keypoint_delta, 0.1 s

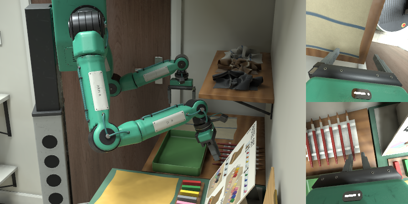R 242 764 1428, 41 91 -10, -25 0 -97, 26. L 139 742 1968, 1 100 0, -97 1 23, 110. Base. Camera 1629, 0 35 94, 100 1 0

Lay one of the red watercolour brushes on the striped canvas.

R531506498501501499501501499 L500500500
